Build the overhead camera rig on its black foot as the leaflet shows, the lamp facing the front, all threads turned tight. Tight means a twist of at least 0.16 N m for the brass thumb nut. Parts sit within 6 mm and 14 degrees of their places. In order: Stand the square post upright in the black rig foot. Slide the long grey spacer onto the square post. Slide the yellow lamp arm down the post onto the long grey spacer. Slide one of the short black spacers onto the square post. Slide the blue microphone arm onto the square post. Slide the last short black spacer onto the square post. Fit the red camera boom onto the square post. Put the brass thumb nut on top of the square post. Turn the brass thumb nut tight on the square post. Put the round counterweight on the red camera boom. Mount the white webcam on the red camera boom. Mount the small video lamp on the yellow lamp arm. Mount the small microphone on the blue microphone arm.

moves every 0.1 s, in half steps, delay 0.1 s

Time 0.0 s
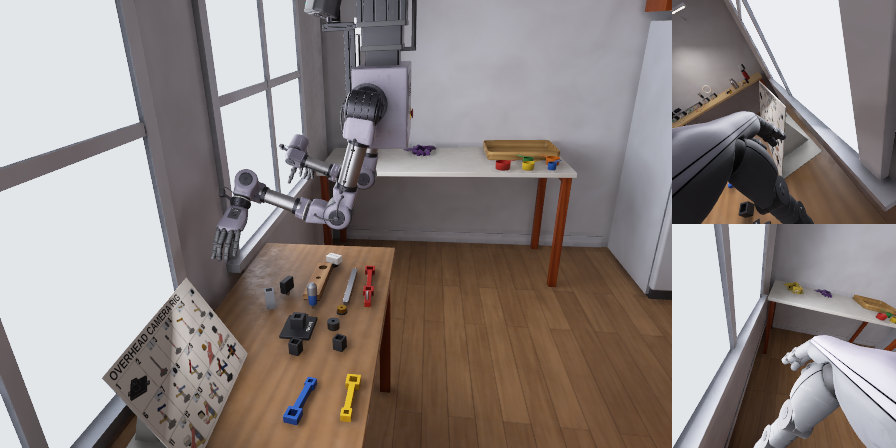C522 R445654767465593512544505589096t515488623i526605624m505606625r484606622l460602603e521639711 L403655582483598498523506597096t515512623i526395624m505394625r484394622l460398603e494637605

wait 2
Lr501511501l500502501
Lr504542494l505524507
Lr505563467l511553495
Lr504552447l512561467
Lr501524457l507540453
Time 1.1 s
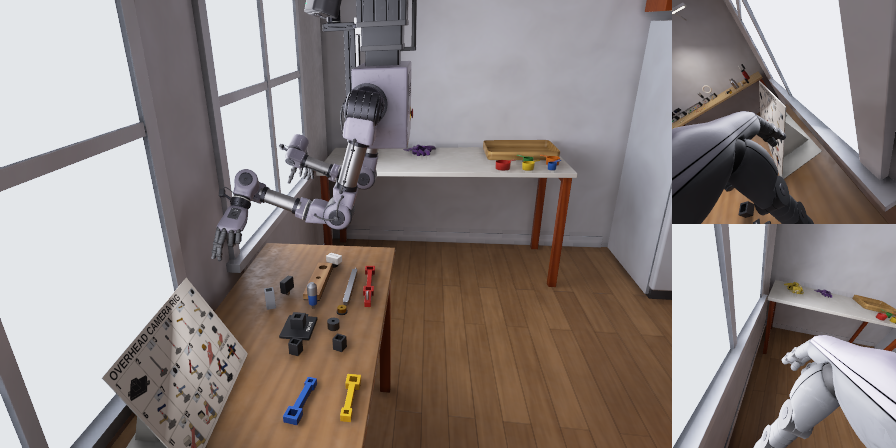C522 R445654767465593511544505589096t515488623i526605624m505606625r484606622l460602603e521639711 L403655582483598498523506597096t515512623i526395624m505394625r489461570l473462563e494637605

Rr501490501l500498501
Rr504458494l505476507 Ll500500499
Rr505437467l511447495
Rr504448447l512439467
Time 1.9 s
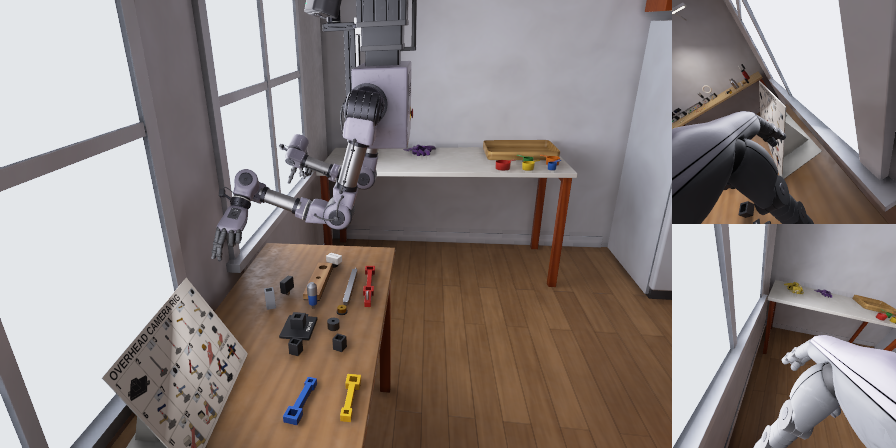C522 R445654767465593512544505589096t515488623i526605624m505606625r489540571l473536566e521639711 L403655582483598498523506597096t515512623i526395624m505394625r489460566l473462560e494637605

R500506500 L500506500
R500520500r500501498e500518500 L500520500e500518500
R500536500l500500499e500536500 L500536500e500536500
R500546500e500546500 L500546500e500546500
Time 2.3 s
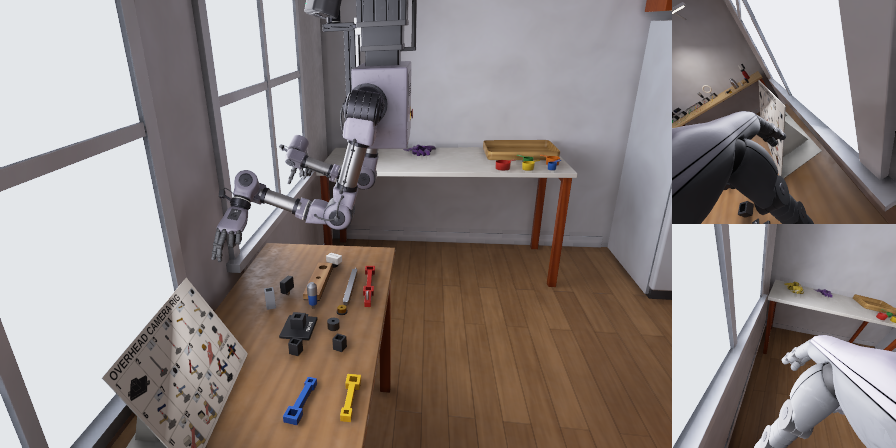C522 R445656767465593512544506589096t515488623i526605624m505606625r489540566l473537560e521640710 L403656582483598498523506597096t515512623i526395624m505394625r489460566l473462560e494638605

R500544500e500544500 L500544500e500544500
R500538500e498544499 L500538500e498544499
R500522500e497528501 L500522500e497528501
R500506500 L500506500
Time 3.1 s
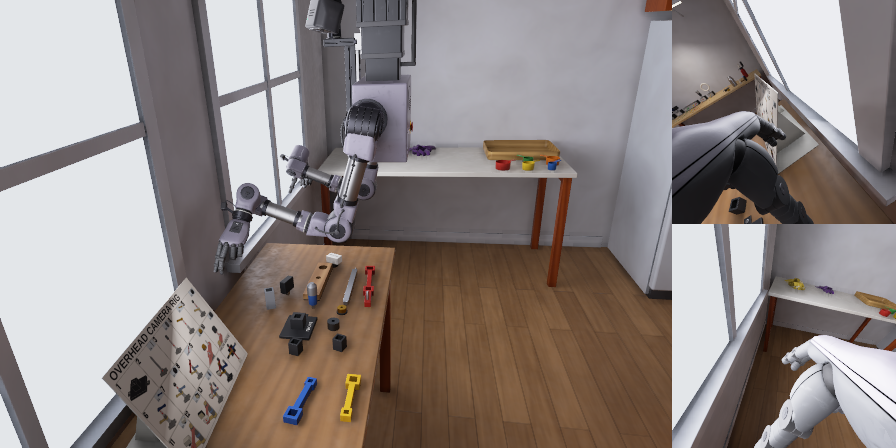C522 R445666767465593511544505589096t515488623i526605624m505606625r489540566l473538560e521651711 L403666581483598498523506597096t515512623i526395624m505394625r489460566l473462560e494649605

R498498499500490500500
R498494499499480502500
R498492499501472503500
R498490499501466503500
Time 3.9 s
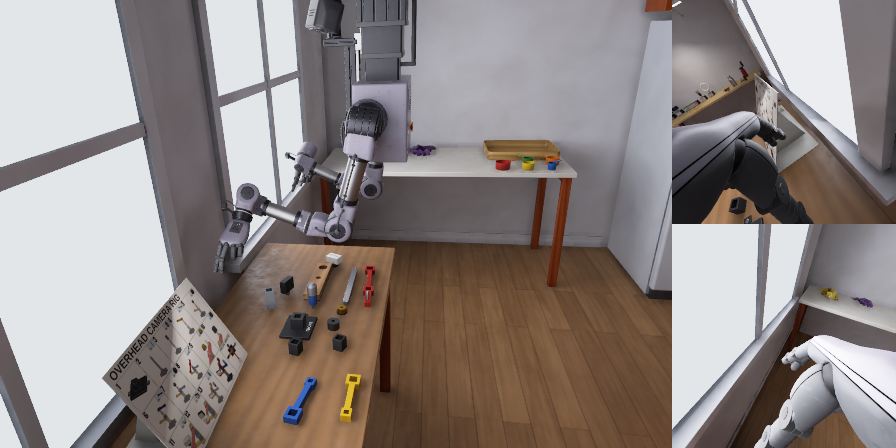C522 R444663766462592499513507599096t515488623i526605624m505606625r489540566l473538560e529651715 L403666582483599498523506597096t515512623i526395624m505394625r489460566l473462560e494649605

R496490498498460504500
R496488498498460504500
R496488498498460504500
R496490498501460503500
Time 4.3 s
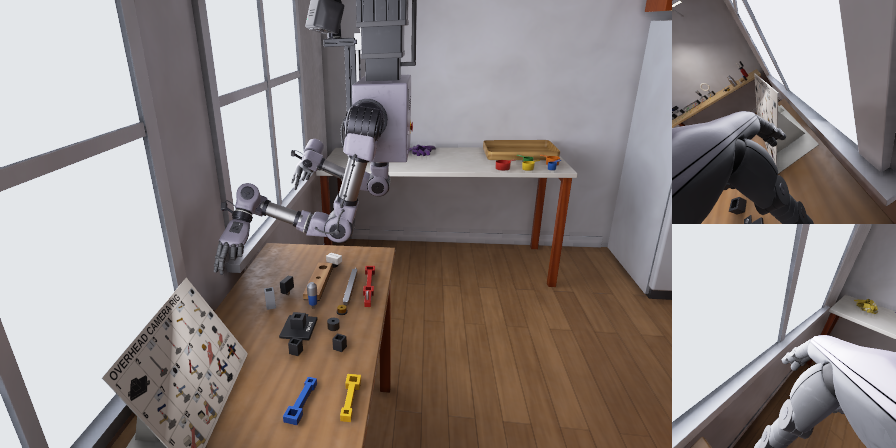C522 R443661765461591487484507599096t515488623i526605624m505606625r489540566l473538560e537651724 L403666582483599498523506597096t515512623i526395624m505394625r489460566l473462560e494649605

R496490498501462503500
R495488497498460504500
R495488497498460504500
R496488498498460504500
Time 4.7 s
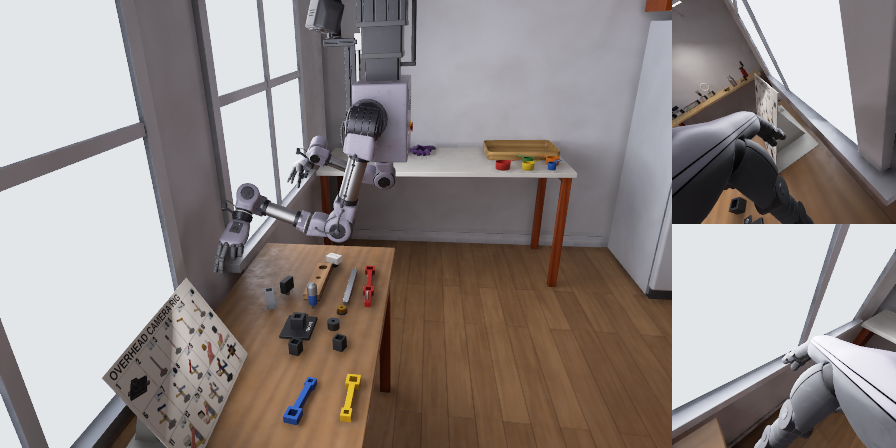C522 R442659764465591477457506590096t515488623i526605624m505606625r489540566l473538560e545647738 L403666581483599498523506597096t515512623i526395624m505394625r489460566l473462560e494649605

R495490497498462504500
R494488499498462504500
R494488499500460504500
R496488498500460504500
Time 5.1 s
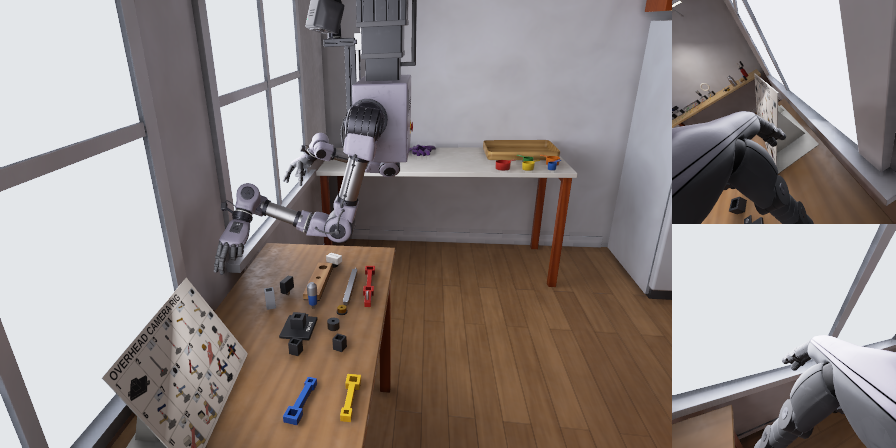C522 R441657763470590467434506575096t515488623i526605624m505606625r489540566l473538560e551638754 L403666581483599498523506597096t515512623i526395624m505394625r489460566l473462560e494649605

R495490497498460504500
R494490499499462502500
R492488498498462504500
R495488497498462504500
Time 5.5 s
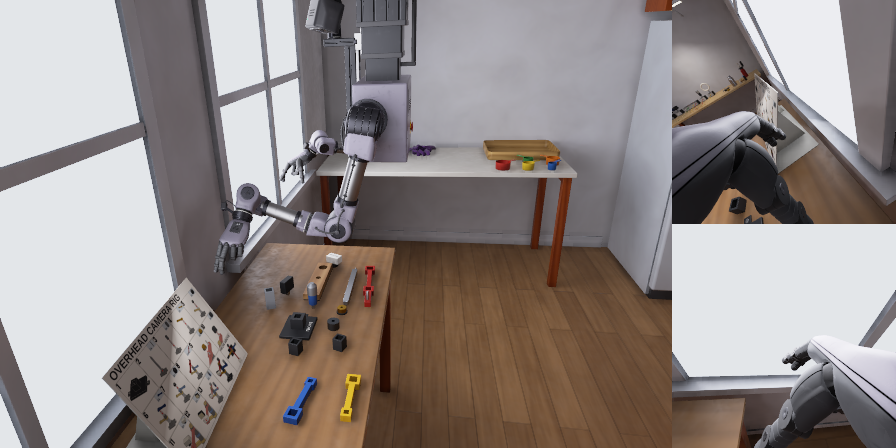C522 R441655762478589460417504556096t515488623i526605624m505606625r489540566l473538560e554625769 L403666582483599498523506597096t515512623i526395624m505394625r489460566l473462560e494649605

R495488497500460504500
R493488497501460503500
R493490497499462502500
R493490497499464502500
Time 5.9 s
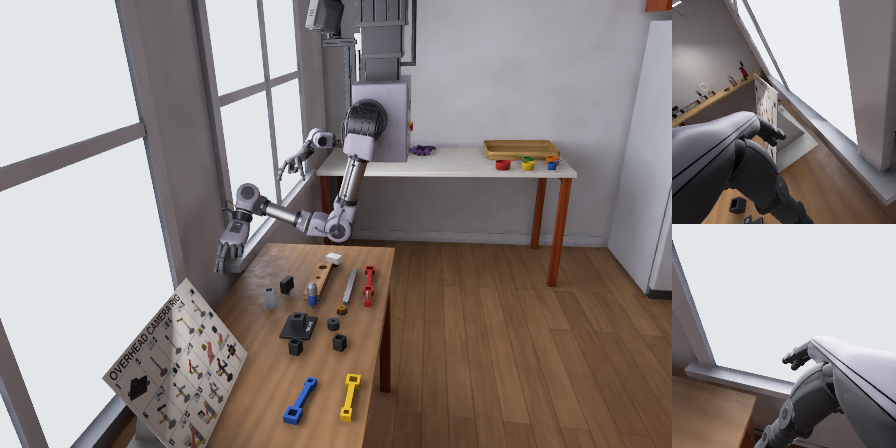C522 R440652761489589455404502527096t515488623i526605624m505606625r489540566l473538560e551616777 L403666582483598498523506597096t515512623i526395624m505394625r489460566l473462560e494649605

R495490497498468504500
R496492498499476502500
R498496499499484502500
R499498497500492500500
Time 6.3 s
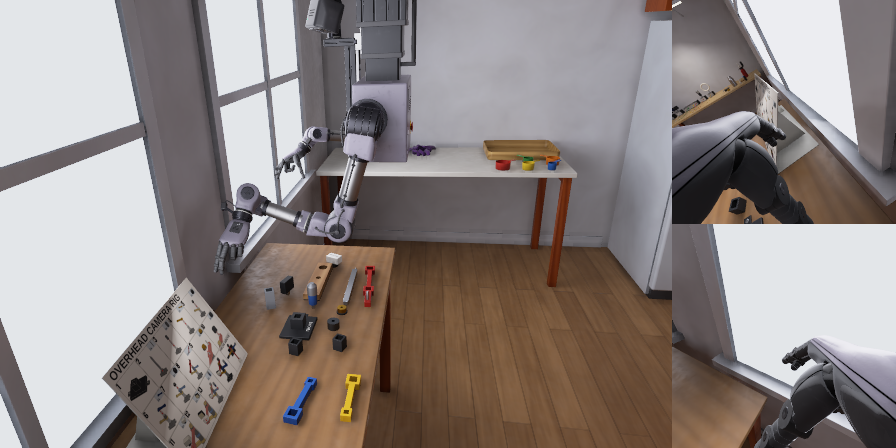C522 R439650761498588453400500505096t515488623i526605624m505606625r489540566l473538560e547614780 L403666582483598497523507597096t515512623i526395624m505394625r489460566l473462560e494649605

hold
hold
hold
B498498497
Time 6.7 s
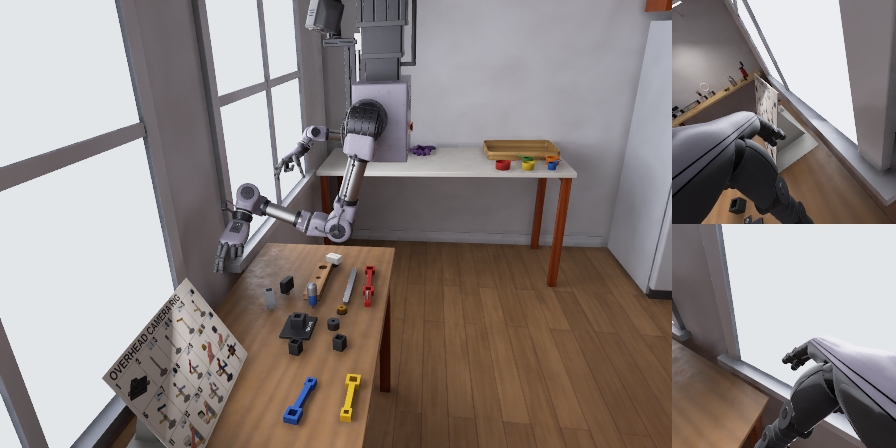C522 R439650760500588453400500501096t515488623i526605624m505606625r489540566l473538560e546614780 L403666582483598498523506597096t515512623i526395624m505394625r489460566l473462560e494649605

B493492490
B485483478
B477474466
B469466456
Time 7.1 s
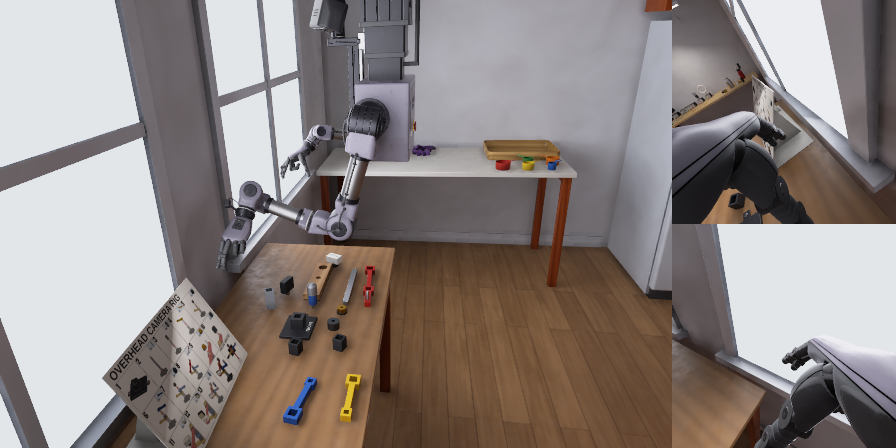C522 R448650767498588453400500505096t515488623i526605624m505606625r489540566l473538560e552615782 L404666590483598498527507596096t515512623i526395624m505394625r489460566l473462560e496649609

B462459447
B458455441
B455452435
B453451434
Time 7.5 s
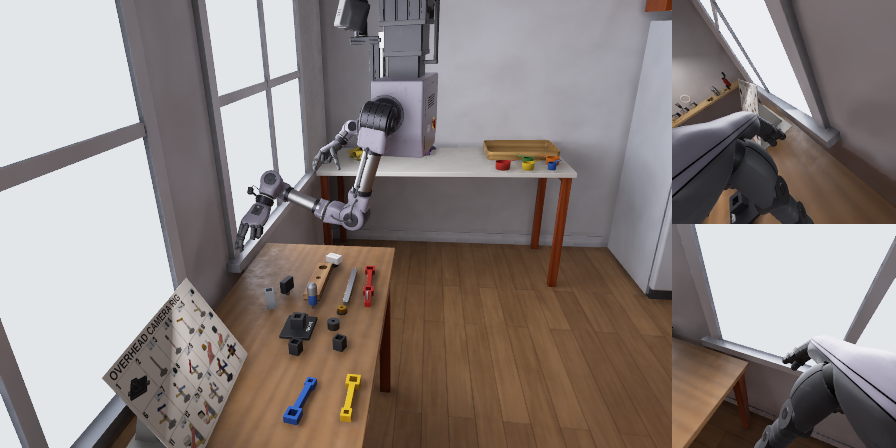C522 R486650793490588454402500521096t515488623i526605624m505606625r489540566l473538560e589614790 L416666625483599501542506591096t515512623i526395624m505394625r489460566l473462560e507649628

B452450432
B454452435
B458456441
B462460447
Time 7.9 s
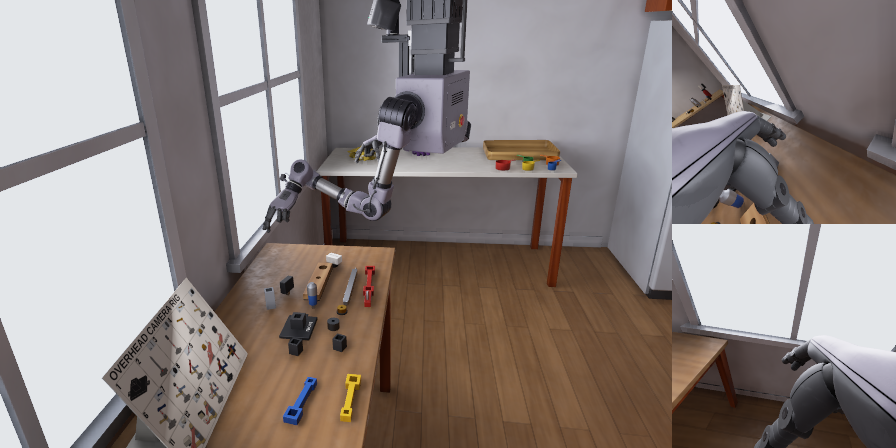C522 R537650816482588457408500539096t515488623i526605624m505606625r489540566l473538560e637614793 L436666663483599504558507581096t515512623i526395624m505394625r489460566l473462560e526649649

B469466455
B476473465
B484482476
B492491488
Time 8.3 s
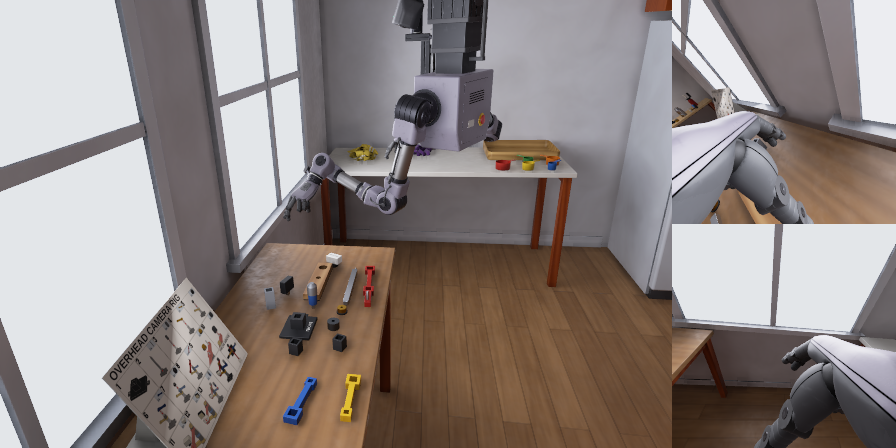C522 R572650824477588459413500550096t515488623i526605624m505606625r489540566l473538560e672614790 L453666686484599506567507574096t515512623i526395624m505394625r489460566l473462560e543649662

hold
R496500500
hold
hold
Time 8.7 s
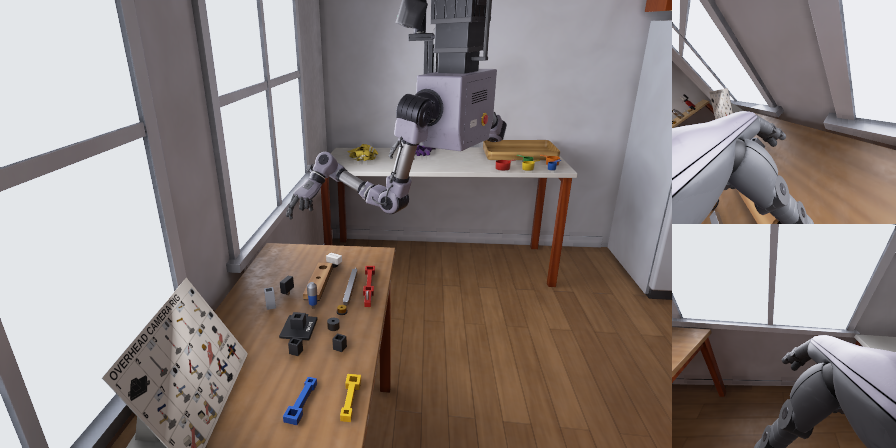C522 R574650825476588460414500551096t515488623i526605624m505606625r489540566l473538560e677614789 L454666688484598506568507573096t515512623i526395624m505394625r489460566l473462560e545649663

hold
hold
L508506493498504498500t500498501i500502501m500502500
L515514485494508498500t500495501i499505501m500506500
L528526470490516497500t500491501i499509501m500509500
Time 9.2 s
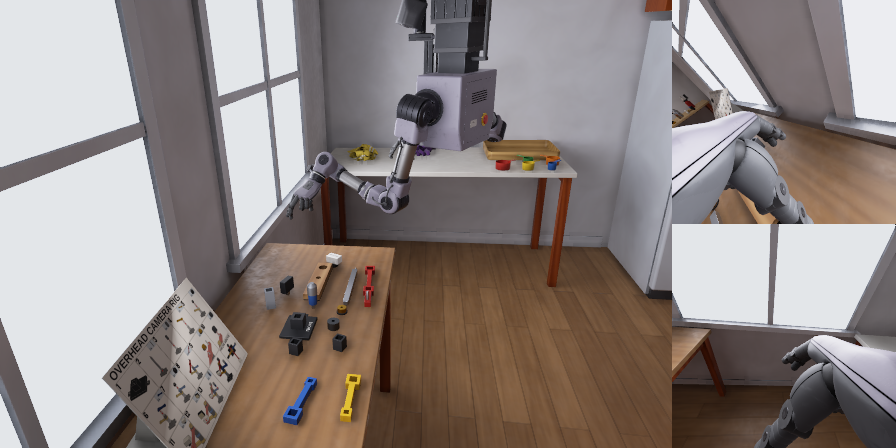C522 R575650825476588460414500551096t515488623i526605624m505606625r489540566l473538560e677615789 L455666687484599506569507572096t515512623i526395625m505394625r489460566l473462560e545649663

L539534461487522493500t500490501i499510500m500511500
L551544450483528491500t500489500i499510500m500511500
L554548446481532491500t500489500i499510500m500511500
L556550444481532491500t500489500i499510500m500511500
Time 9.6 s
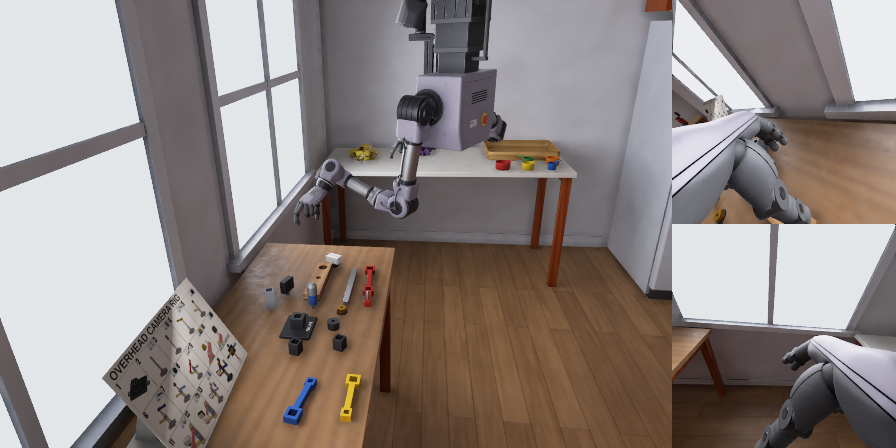C522 R575650825476588460414500551096t515488623i526605624m505606625r489540566l473538560e677615789 L462673680489599499579509560079t515500625i525407625m505406625r489460566l473462560e554651654

L556550444481532491500t500489500i499511500m500511500
L558552444481532491500t500489500i499511500m500511500
L558552444479532491500t500499500i500502500m500503500
L556550444479532491500t500489499i500505499m500505499r500500499l500500499
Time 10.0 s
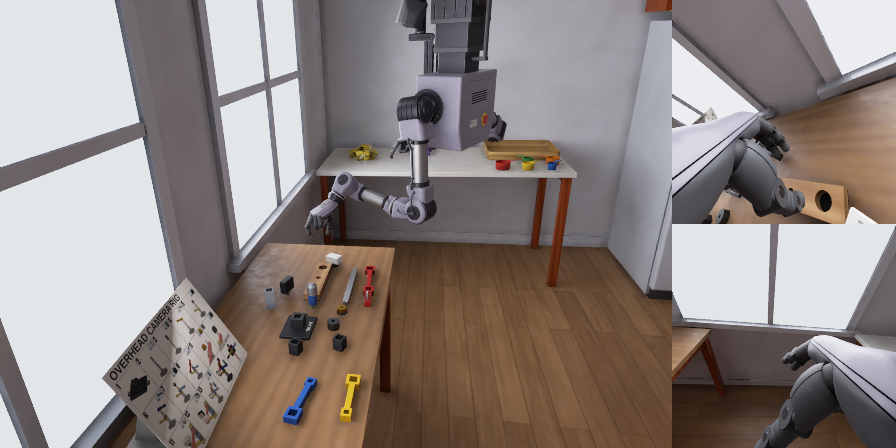C522 R575650825476588460414500551096t515488623i526605624m505606625r489540566l473538560e677615789 L474684668493599488591511539052t515487624i523420626m505420625r489460566l473462560e568651639

L558550444481532491500t500501500i500502500m500501500r500501500l500500501
L556550444481532491500t500497500i500505500m500505500l500500501
L560554444481532491500t500498500i500501500m500501500l500500501
L558552444481532491500t501480496i499509498m500509498r500499498l500500498
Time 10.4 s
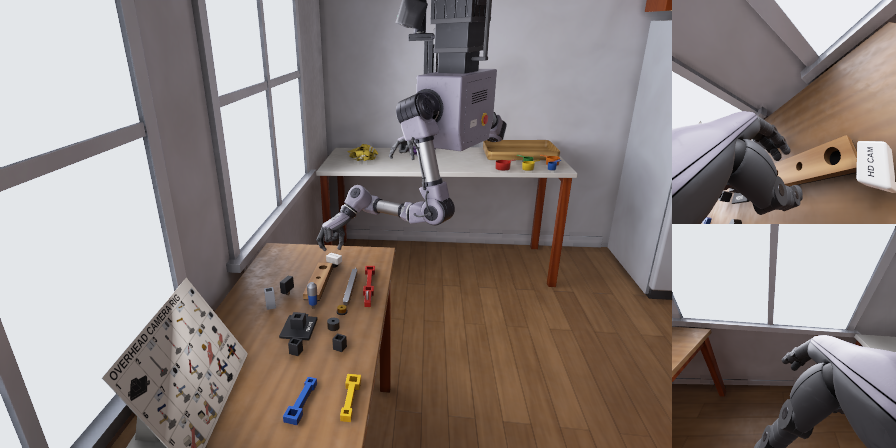C522 R575650825476588460414500551096t515488623i526605624m505606625r489540566l473538560e677615789 L486694656495597475598509516044t515483624i523424625m505424625r489460566l473463560e580647626

L558552444481532491500t500499500i500501500m500501500r500499500l500500499
L552546448481530491500t500497500i500502500m500502500
L547542454485526493500t499509502i500496501m500497501r500500501l500500501
L534530467490520495500
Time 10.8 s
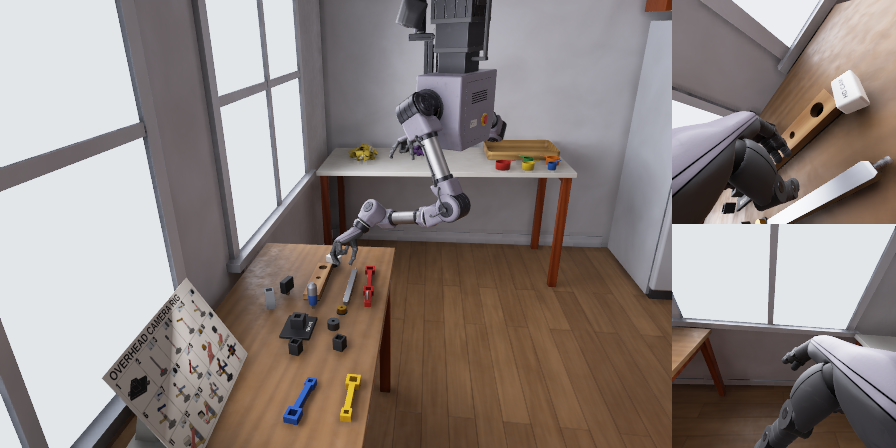C522 R575650825476588460414500551096t515488623i526605624m505606625r489540566l473538560e677615789 L498704644494593463600504492033t515476624i523428625m505428625r489460566l473462559e590640614

L522520476494514496500
L511510489496506498500
hold
hold
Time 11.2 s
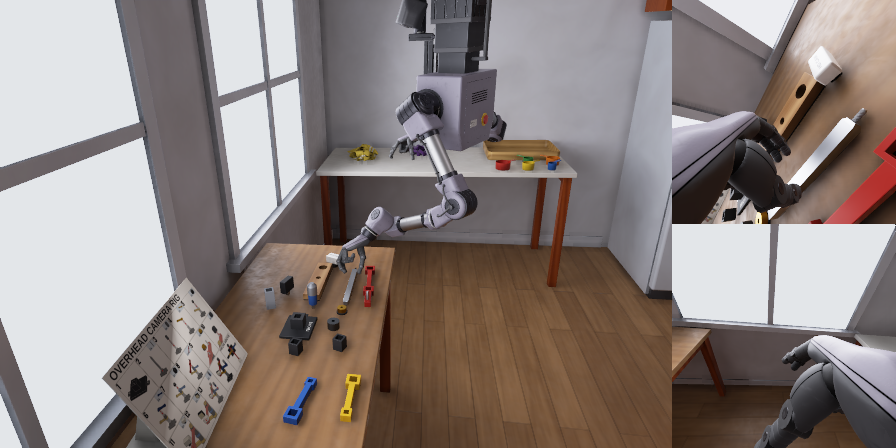C522 R575650825476588460414500551096t515488623i526605624m505606625r489540566l473538560e677615789 L503709638492591458598500481039t515480625i523426625m505427625r489460566l473462560e593636610

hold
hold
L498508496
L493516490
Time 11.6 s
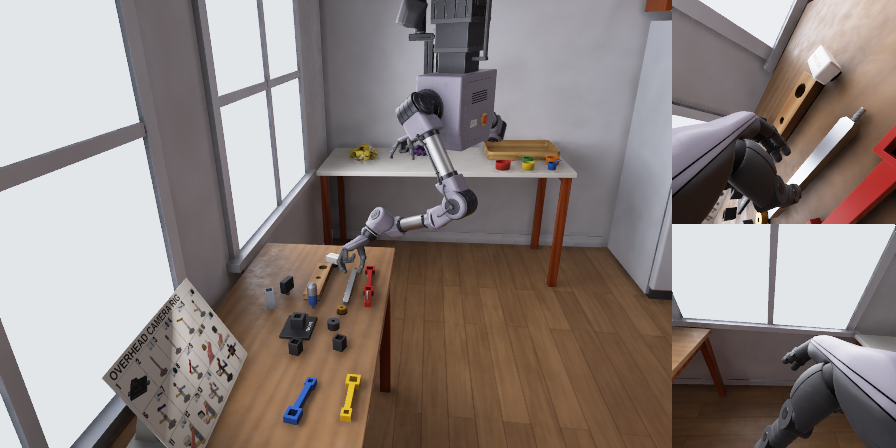C522 R575650825476588460414500551096t515488623i526605624m505606625r489540566l473538560e677615789 L503709638492591458598500482039t515480625i523426625m505427625r489460566l473462560e593636610

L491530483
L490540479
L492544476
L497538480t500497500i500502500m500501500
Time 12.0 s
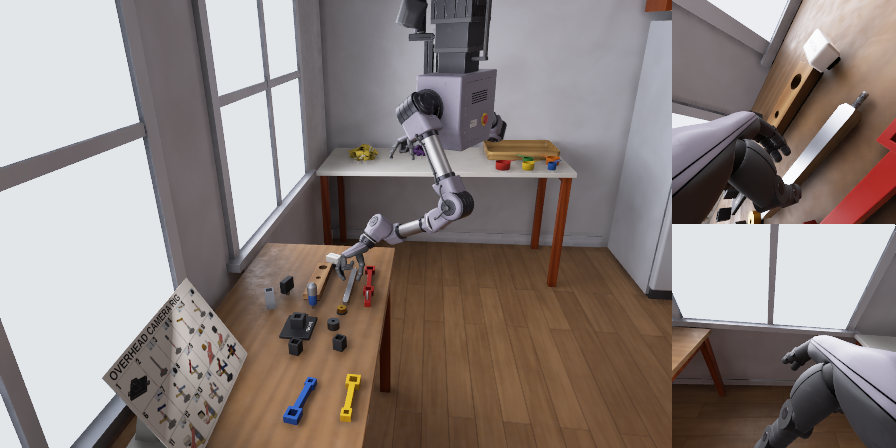C522 R575650825476588460414500551096t515488623i526605624m505606625r489540566l473538560e677615789 L501716635492590458598500482039t515480625i523426625m505426625r489460566l473462560e589637608

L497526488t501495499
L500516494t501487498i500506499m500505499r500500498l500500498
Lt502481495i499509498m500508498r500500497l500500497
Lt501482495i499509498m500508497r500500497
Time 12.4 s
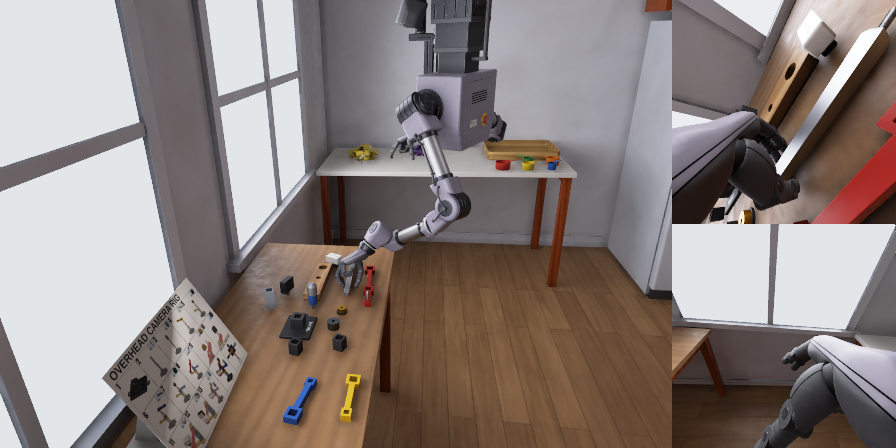C522 R575650825476588460414500551096t515488623i526605624m505606625r489540566l473538560e677615789 L500720633492591458598500482028t516472623i523429625m505429625r489460565l473462559e587637607

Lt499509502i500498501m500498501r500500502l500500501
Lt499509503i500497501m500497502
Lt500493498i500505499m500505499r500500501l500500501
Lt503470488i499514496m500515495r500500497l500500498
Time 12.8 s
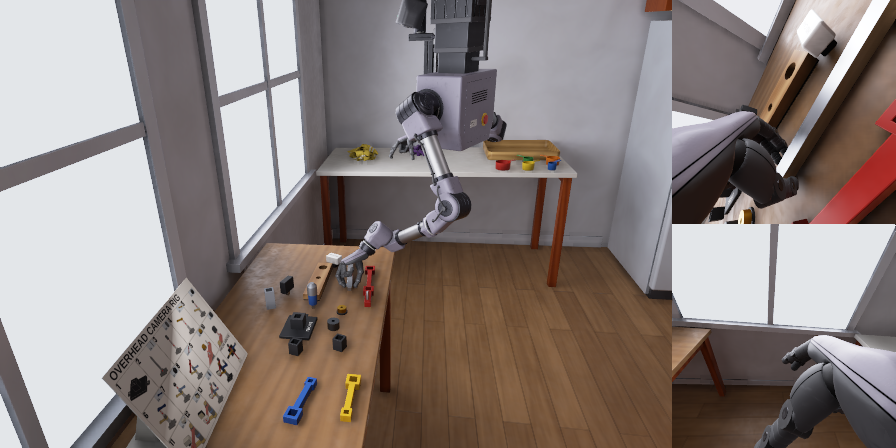C522 R575650825476588460414500551096t515488623i526605624m505606625r489540566l473538560e677615789 L501720633492591458598500482027t515472624i522431625m505431625r489460566l473462559e587637607

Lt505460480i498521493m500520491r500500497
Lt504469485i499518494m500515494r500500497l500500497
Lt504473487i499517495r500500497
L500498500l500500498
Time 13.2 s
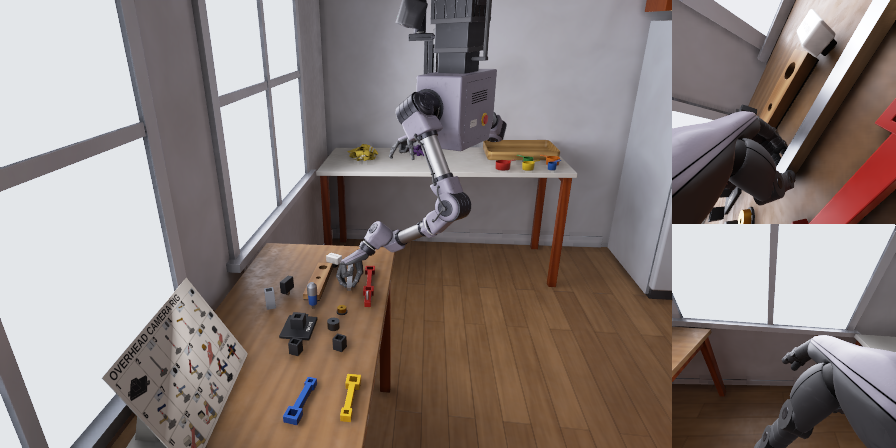C522 R575650825476588460414500551096t515488623i526605624m505606625r489540566l473538560e677615789 L501720632492591458598500482014t515464622i522434624m505435624r489460562l473462556e587637607

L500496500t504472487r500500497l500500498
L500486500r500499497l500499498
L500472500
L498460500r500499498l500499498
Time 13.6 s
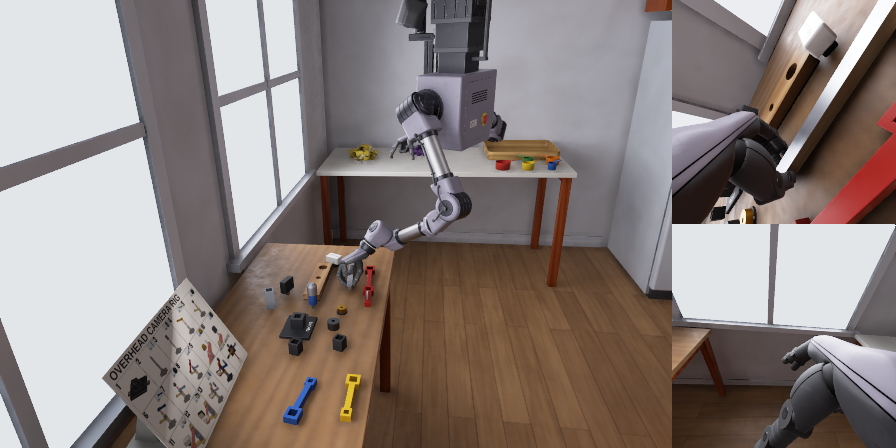C522 R575650825476588460414500551096t515488623i526605624m505606625r489540566l473538560e677615789 L501719632492591458598500482014t515464622i522434625m505436624r488459558l473462553e587637607

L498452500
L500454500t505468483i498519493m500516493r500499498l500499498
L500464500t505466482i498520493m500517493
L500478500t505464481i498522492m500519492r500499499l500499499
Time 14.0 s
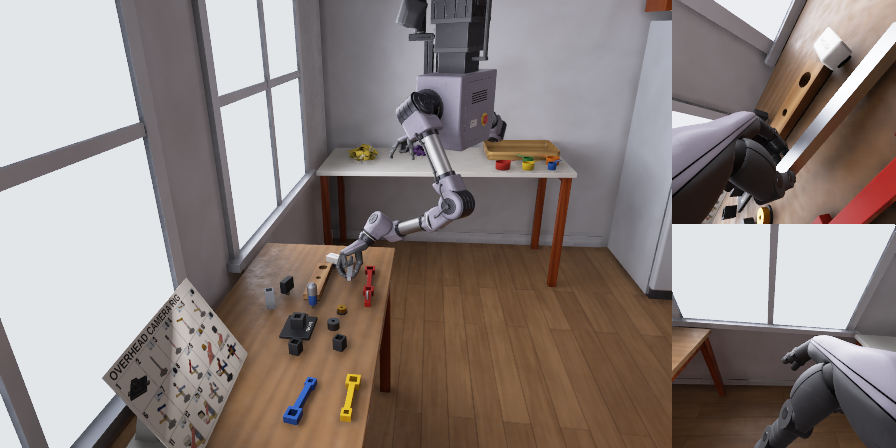C522 R575650825476588460414500551096t515488623i526605624m505606625r489540566l473538560e677615789 L501710632492591458598500482014t515464622i522435625m505436624r488458556l472461551e589634604

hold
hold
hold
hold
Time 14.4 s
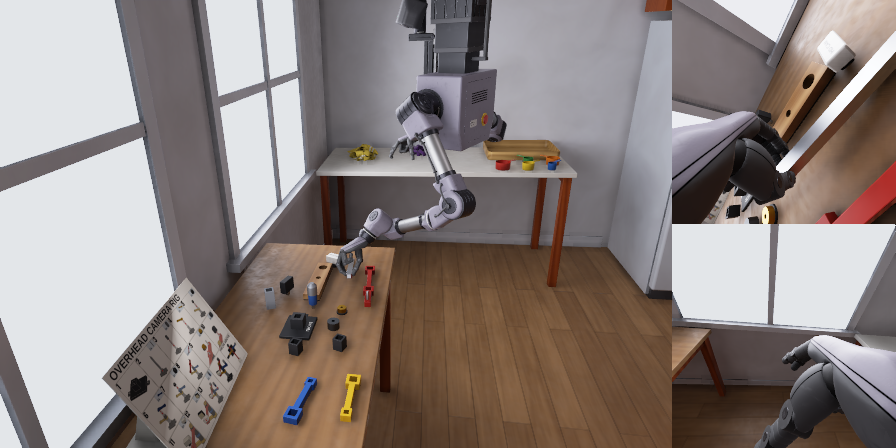C522 R575650825476588460414500551096t515488623i526605624m505606625r489540566l473538560e677615789 L501708632492590458598500482014t515464623i522435625m505436624r488457556l472460551e589634603

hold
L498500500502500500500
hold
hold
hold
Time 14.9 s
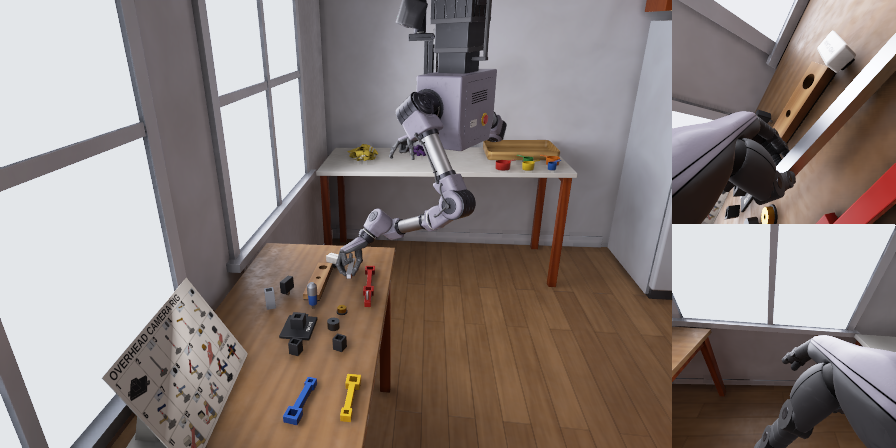C522 R575650825476588460414500551096t515488623i526605624m505606625r489540566l473538560e677615789 L501708632492590458598500482014t515464623i522435625m505436624r488457556l472460551e589634603

L500484502
L500466502
L500446502502500500500
L502432506506500498500
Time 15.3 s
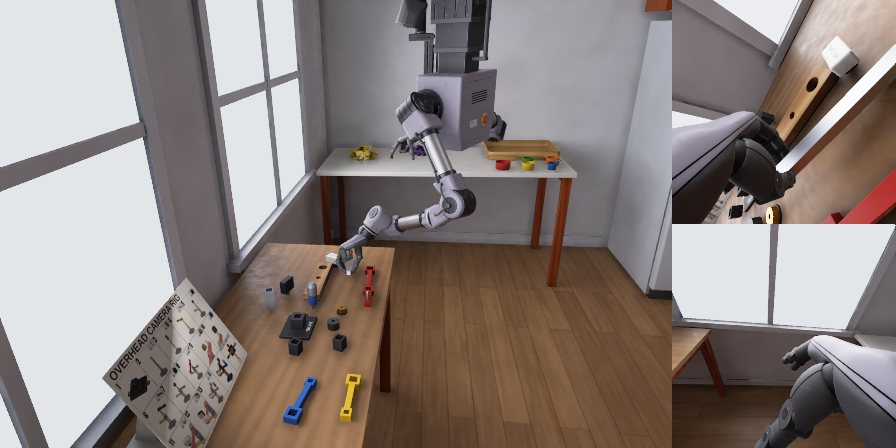C522 R575650825476588460414500551096t515488623i526605624m505606625r489540566l473538560e677615789 L501704633492591458598500482014t515464623i522435625m505436624r488457556l472460551e589633602

L505436518512500497500
L508452529520500495500
L511476543529500492500
L512492555535500491500t507464480
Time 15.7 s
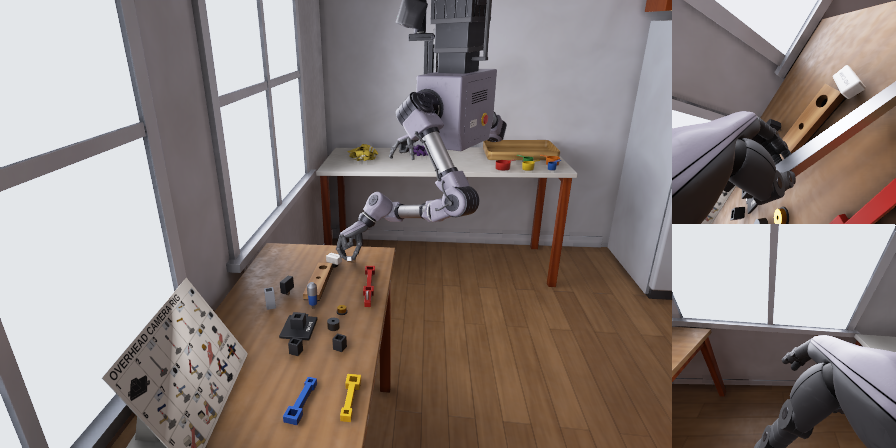C522 R575650825476588460414500551096t515488623i526605624m505606625r489540566l473538560e677615789 L502693637495594467598499482014t515464623i522435625m505437624r488457556l472460551e590630598

L514500561539498491500
L515500565541498491500
L515496563541500491500
L513492563540500493500
